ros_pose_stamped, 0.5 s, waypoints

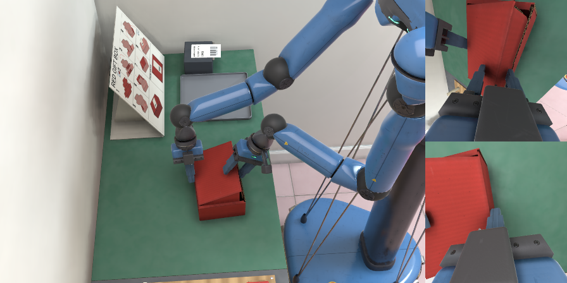R 599 12 69, -6 34 -94, 100 10 -3, 0. L 461 24 107, 51 4 -86, -86 -8 -51, 48. Base. Camera 549 1071 1529, -1 -64 -77, -100 5 -3
right_pose: {position: {x: 0.5988, y: 0.0119, z: 0.0693}, orientation: {x: -0.664, y: -0.727, z: -0.106, w: 0.137}}
right_gripper: {position: 0.0000}
left_pose: {position: {x: 0.4610, y: 0.0244, z: 0.1071}, orientation: {x: -0.711, y: 0.651, z: -0.179, w: 0.195}}
left_gripper: {position: 0.0481}
base: {forward: 0.0000, left: 0.0000, turn_left: 0.000}

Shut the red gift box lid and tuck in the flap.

right_pose: {position: {x: 0.5996, y: 0.0127, z: 0.0694}, orientation: {x: -0.664, y: -0.727, z: -0.106, w: 0.137}}
left_pose: {position: {x: 0.4499, y: 0.0238, z: 0.0916}, orientation: {x: -0.735, y: 0.674, z: -0.049, w: 0.055}}
left_gripper: {position: 0.0603}
base: {forward: -0.0002, left: 0.0000, turn_left: 0.000}
